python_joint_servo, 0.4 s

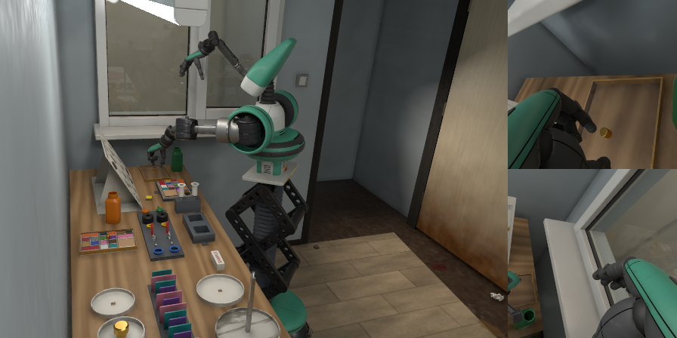R joints 109 44 -57 93 74 -107 43, 500 -201 522, 0 0 -100, 100 -1 0, 96, tips 15 -12 123, 21 106 124, 4 106 125, -12 107 121, -28 104 102. L joints 86 0 -109 55 58 -51 69, 614 -70 62, -1 1 -100, -99 10 2, 20, tips 15 -22 125, 15 -71 125, 6 -43 74, -10 -40 66, -22 -39 60. Torso joints 301. Base. Camera -533 1856 933, 28 -89 -36, -94 -34 9
right.servo_j([1.894, 0.769, -0.998, 1.629, 1.294, -1.873, 0.743])
right.gripper.move(0.096)
right.move_thumb(0.015, -0.012, 0.123)
right.move_index(0.021, 0.106, 0.124)
right.move_middle(0.004, 0.106, 0.125)
right.move_ring(-0.012, 0.107, 0.121)
right.move_little(-0.028, 0.104, 0.102)
left.servo_j([1.496, 0.000, -1.901, 0.966, 1.010, -0.893, 1.197])
left.gripper.move(0.020)
left.move_thumb(0.015, -0.022, 0.125)
left.move_index(0.015, -0.071, 0.125)
left.move_middle(0.006, -0.043, 0.074)
left.move_ring(-0.010, -0.040, 0.066)
left.move_little(-0.022, -0.039, 0.060)
torso.move(0.301)
base.move(0.000, 0.000, 0.000)

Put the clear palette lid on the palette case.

right.move_ring(-0.013, 0.108, 0.121)
right.move_little(-0.028, 0.104, 0.103)
left.servo_j([1.463, -0.034, -1.886, 0.863, 1.038, -0.827, 1.092])
left.move_index(0.016, -0.071, 0.126)
left.move_ring(-0.010, -0.041, 0.066)
left.move_little(-0.021, -0.039, 0.060)
